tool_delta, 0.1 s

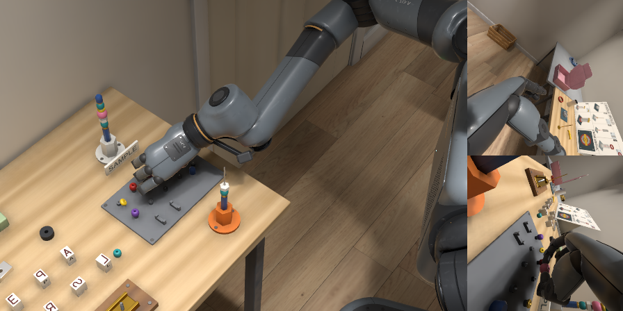R -162 1064 822, -52 80 30, -63 -12 -76, 5, tips 17 31 107, 25 60 109, 6 44 70, -13 40 62. L 47 756 215, -85 27 46, 34 -39 86, 96, tips 17 13 122, 29 -106 123, 6 -107 125, -18 -107 121. Base. Camera 1099, 0 77 63, 100 0 0

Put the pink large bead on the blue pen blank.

R500498455506499508495t501504499i500495498m500500497r500500497 L500500500 B500500500
